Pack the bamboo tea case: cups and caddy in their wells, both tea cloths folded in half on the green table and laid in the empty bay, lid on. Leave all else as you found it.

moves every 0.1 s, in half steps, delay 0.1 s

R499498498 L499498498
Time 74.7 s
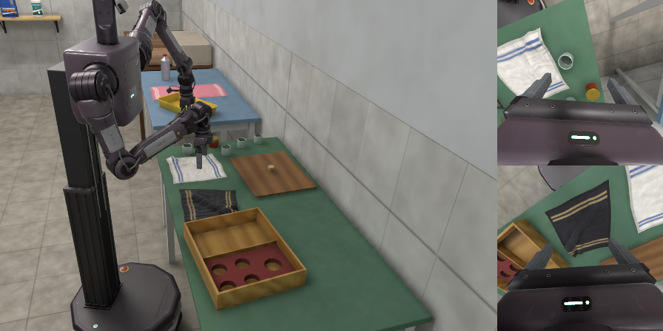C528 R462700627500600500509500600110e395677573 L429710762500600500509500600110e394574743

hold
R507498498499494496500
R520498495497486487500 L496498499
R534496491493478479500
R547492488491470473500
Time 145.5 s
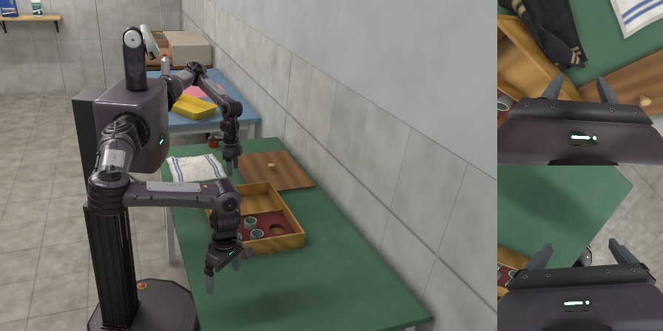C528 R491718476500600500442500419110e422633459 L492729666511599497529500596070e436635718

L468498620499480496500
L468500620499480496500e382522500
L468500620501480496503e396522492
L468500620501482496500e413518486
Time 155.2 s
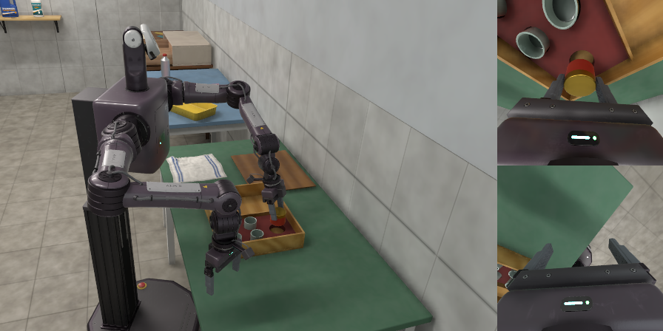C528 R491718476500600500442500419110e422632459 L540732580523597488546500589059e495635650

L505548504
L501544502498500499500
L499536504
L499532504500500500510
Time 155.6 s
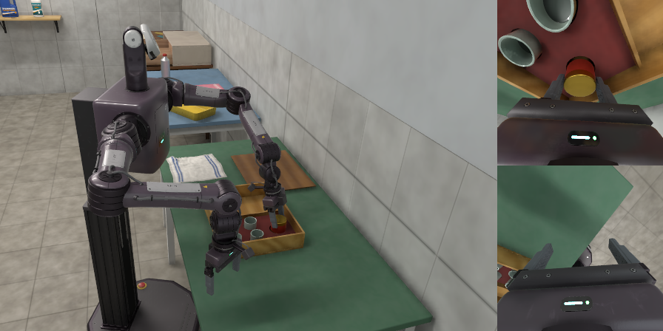C528 R491717476500600500442500419110e422632459 L541740580524596488546500589059e495640649

L499536504
L501536502501500502500
hold
hold
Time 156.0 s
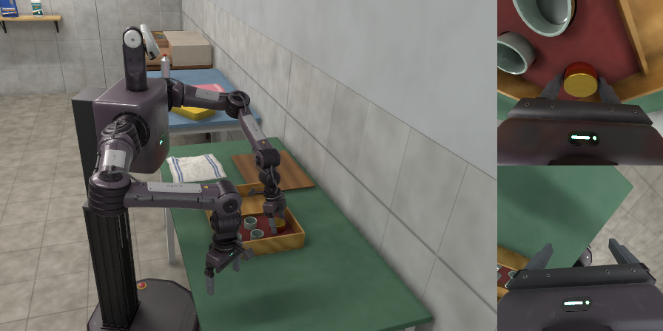C528 R492718476500600501442500419110e422632459 L542746580523597488546500589069e495643647

hold
hold
hold
hold
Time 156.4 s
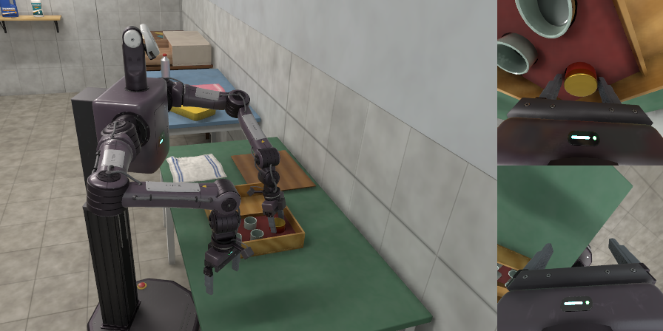C528 R491717476500600500442500419110e422632459 L541745580523597488546500589069e495643648

hold
hold
hold
R500498515500496500496 L497474503e503484497
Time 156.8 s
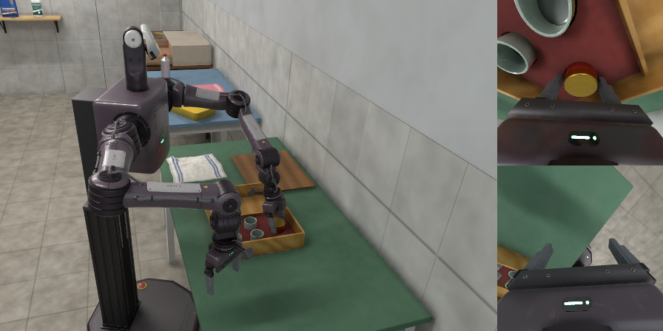C528 R491718476500600500442500419110e422632459 L541745580523597488546500589069e495643648

R506502531500490500488 L499448504500502500497e503468505
R511506551500482500500 L499428512499512502500e503456518
R515508566500474500477 L499424525501526504500
R517510580500470500500 L499446541505542505497
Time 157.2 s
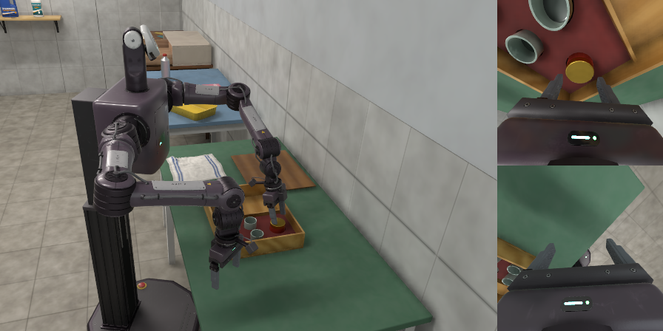C528 R493719484500600501451500413093e425632460 L541734582521597487552500585066e495636650

R520510585498468499489 L499472549506554508494
R519512586500468500500 L497490555508558508500
R519512588501468498490 L499492556509558507496e497476512
R519512588501468498500 L499494554509560505500e498472501
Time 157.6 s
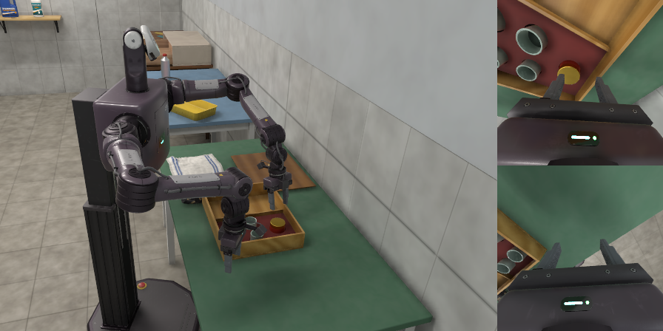C528 R498722505500600500476500403066e441632465 L541728594509599486585500553056e494627659

R519512586500466500489e574482540 L499494554509560505496
R519512586500466500500e574482546 L499496556510560503500
R521510587500468500490 L500494558510558501496e498488501
R517512586500468500500 L500494560510558501500e498500506
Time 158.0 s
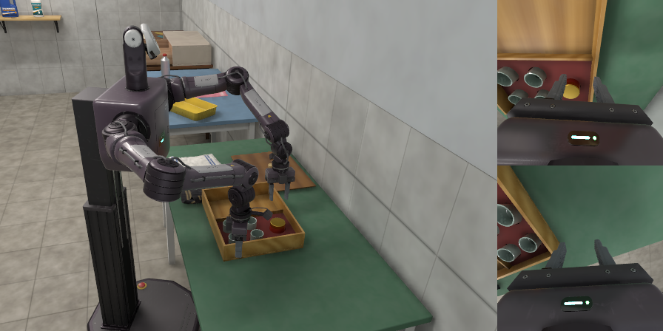C528 R503725522500600500499500400048e452630471 L541727604502599490599500516048e493622659

R518510584501468498492 L502494559510560501497e498500508
R518508578501472498500 L502494552509556498500e499504510
R515508566500476500497 L501496548509550496500e499508512
R510506546500482500500 L500498535507538498500
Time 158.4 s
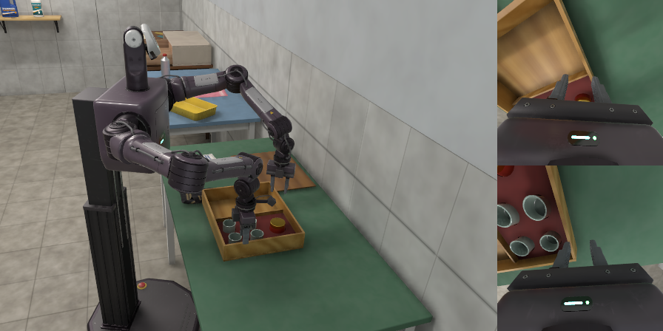C528 R507728541500600500524500403034e468631485 L542726618500600498595500468045e492622664

R505504528500488500500 L500498521504524499500
R501500513 L498496508
hold
hold
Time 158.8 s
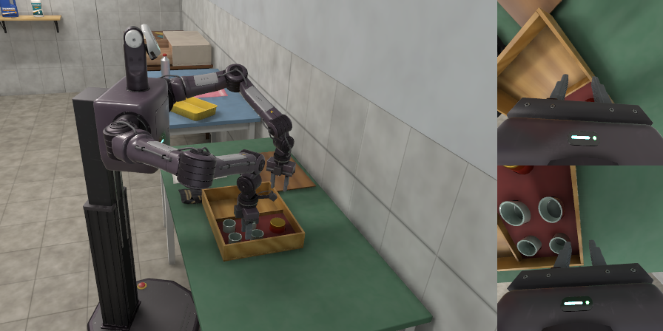C528 R508728545500600500529500404034e470631488 L543726620500600500591500458045e492621664

hold
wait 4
L496500499
hold
L498498499
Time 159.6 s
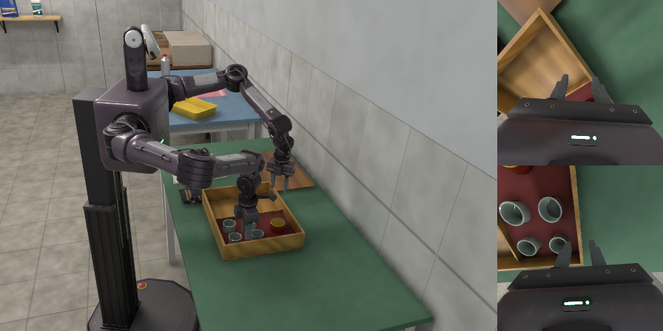C528 R508728545500600500529500404034e470631488 L542726620500600500591500459045e492621664

hold
R498508499
R498526499
R498538501501500498500
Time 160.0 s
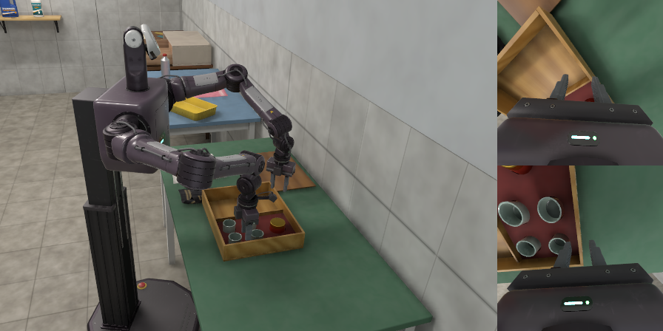C528 R508730544500600500529500404034e470632488 L543726620500600500591500459045e492621664

R498540501
R498536499
R498532501
R498522501500500500466
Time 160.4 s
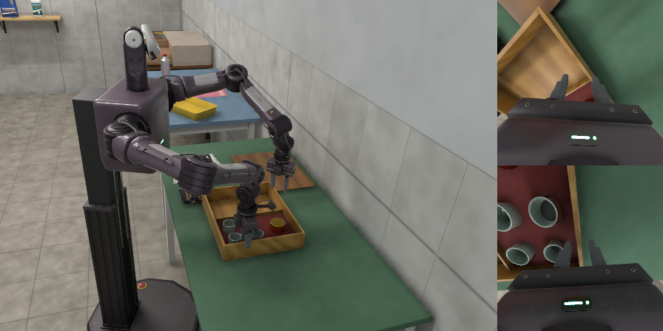C528 R508740545500600500529500404034e471637490 L543726620500600500591500459045e492621664

R498510499
hold
hold
hold
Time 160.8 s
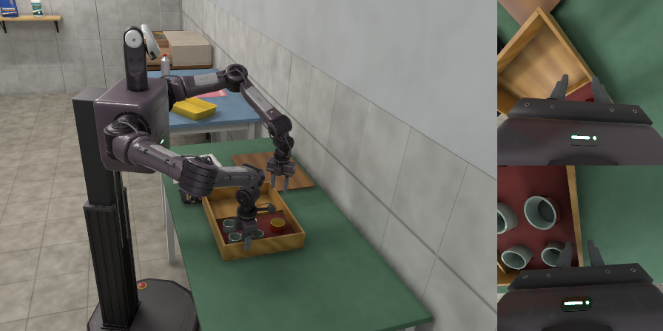C528 R508741545500600500529500404015e471638490 L543726620500600500591500459045e492621664

hold
R499498498500500500500
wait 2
R498498485
R498498468
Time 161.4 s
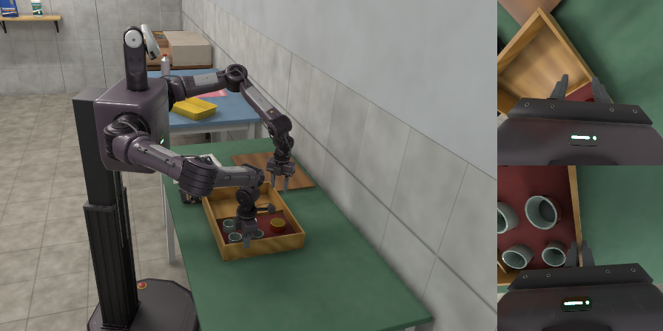C528 R508741545500600500529500404007e471638490 L543726620500600500591500459045e492621664

R496498447500498500500
R496500434
R494500426500498500500e474486468
R494498424e473488470
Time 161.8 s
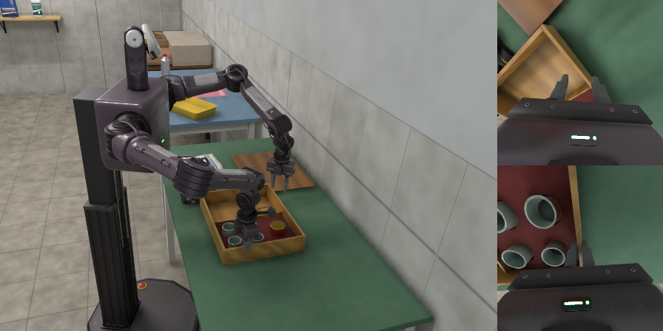C528 R508741536500600500531500405008e466636483 L543726621500600500591500459045e492621664

R494498426500500500500
R495498428500500500500
R495498430500500500500
R495498428500500500500
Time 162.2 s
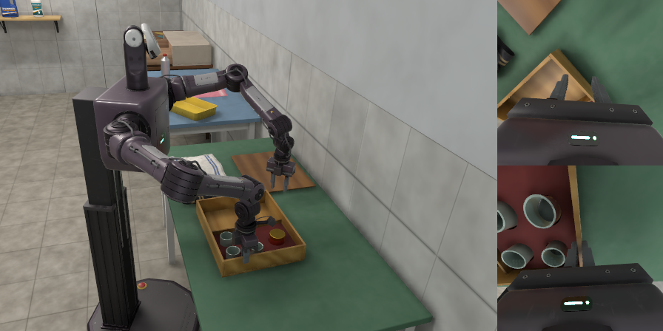C528 R508741522500600500533500406008e459635477 L543726620500600500591500459045e492621664

R495498428501500498500
R495498428501500498500
R495498428500500500500
R496496426500498500500
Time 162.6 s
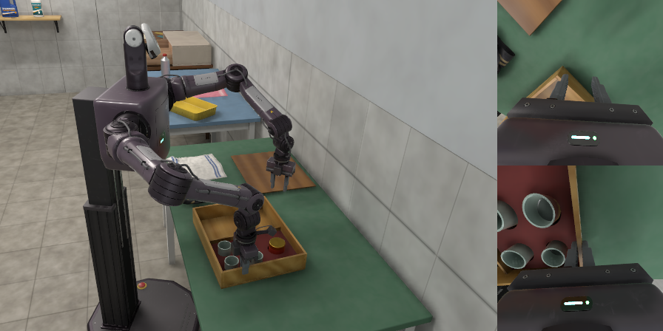C528 R507741509500600500535500406008e453634472 L543726620500600500591500459045e492621664

R495496430
R495498436501500498500
R496496447
R495496457500500500520
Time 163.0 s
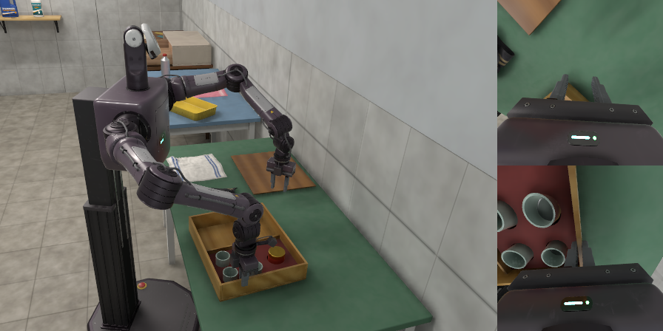C528 R507741496500600500537500407008e448634468 L543726620500600500591500459045e492621664

R497496472
hold
hold
hold
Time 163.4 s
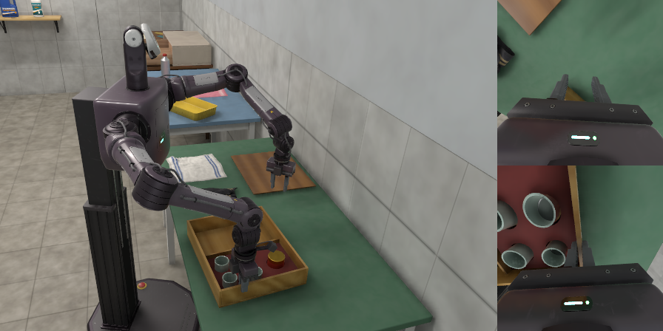C528 R506741492500600500537500407018e446634467 L543726620500600500591500459045e492621664

hold
hold
hold
hold
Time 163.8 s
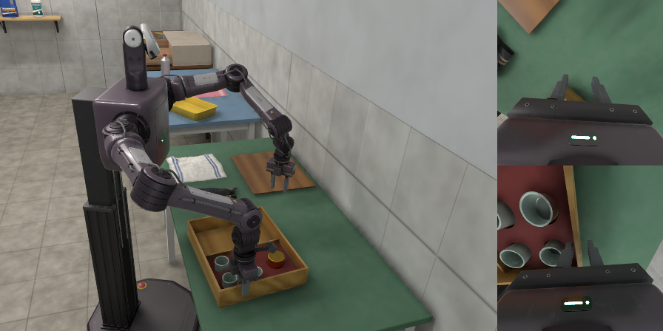C528 R506741491500600501537500407028e446634467 L543726620500600500591500459045e492621664

hold
R499498504
R498498506
hold
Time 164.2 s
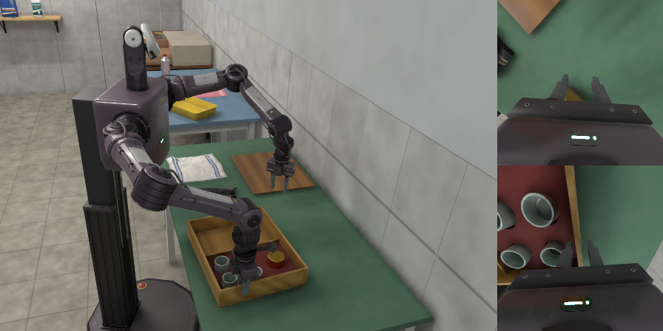C528 R507741492500600501537500407028e447634468 L543726620500600500591500459045e492621664

hold
hold
R499480504e505486504 L498500506
R501460511500498500500 L500502508500496500500
R507446533500490500500 L499504510500494500500
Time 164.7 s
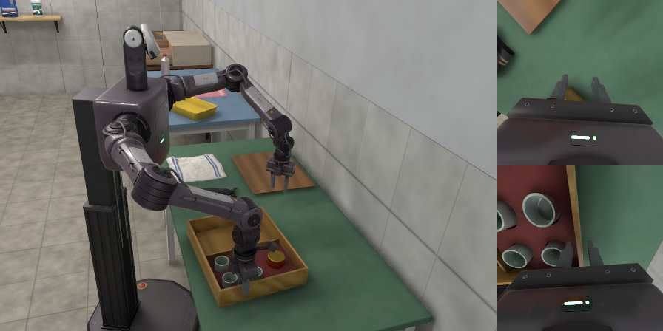C528 R507740492500600501537500407028e447633468 L543726620500600500591500459045e492621664

R513444558500482500504 L499504510501494498500
R519460580498474499500 L500504508501494498500
R521480595498470499506 L500504508498494499500
R524492600500468500500 L502506509500494500500
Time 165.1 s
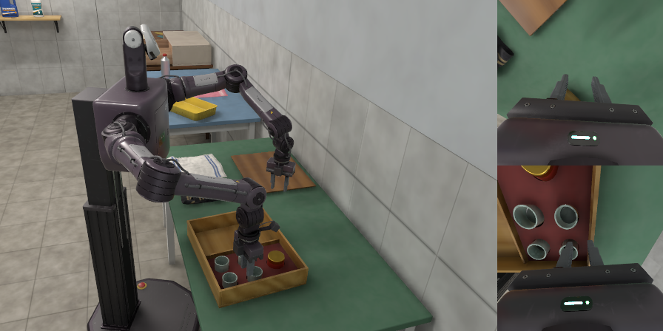C528 R510729503500600500549500413028e451629470 L543727622500600500593500463045e492622665

R526496601500468500508 L502506509500494500500
R524498600500468500500e567496565 L500506508500496500500
R522498600500468500500e562496567 L498506508500496500500
R524498598500468500500e559500573 L498506508500494500500
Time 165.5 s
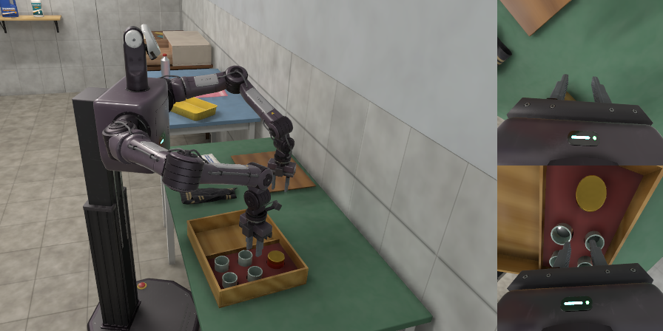C528 R516729528500600500571500429036e467627485 L544729624500600500594500467045e492624665

R524498598500468500505e554502575 L498504508500494500500
R524498600502468499500e550502582 L499502504
R524498600501468498500e545504585
R525498596500468500500
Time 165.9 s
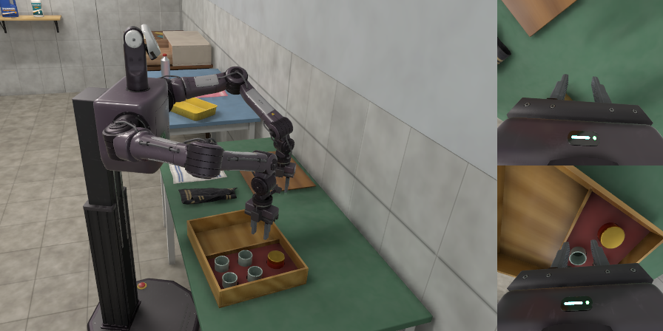C528 R521729547500600500584500446041e476627498 L544730625500600500595500470045e492624666

R522500593500470500503
R516504575501474498500
R512504553501482498500
R505502526502490501500
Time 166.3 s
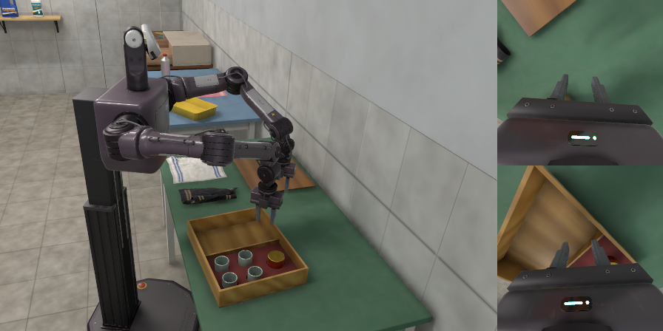C528 R526729567500600500594500467044e482628515 L544730625500600500595500470045e492624666

R500500506
hold
hold
hold
